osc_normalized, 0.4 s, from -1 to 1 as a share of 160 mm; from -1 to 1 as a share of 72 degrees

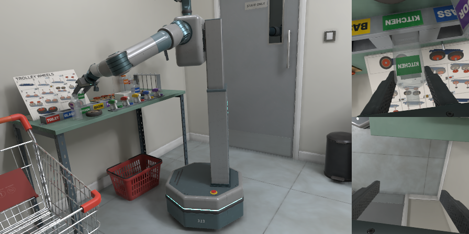R 297 -594 1102, -10 -17 -98, 86 -50 0, 126. L 737 262 970, 76 -35 -55, 43 90 0, 58. Base. Camera -223 1755 1222, 21 -94 -26, -98 -20 -8

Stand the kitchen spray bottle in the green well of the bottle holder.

[0.000, 0.000, 0.000, 0.000, 0.000, 0.000, -0.98, -0.004, 0.000, -0.105, 0.000, 0.000, 0.000, 0.14, 0.000, 0.000, 0.000]
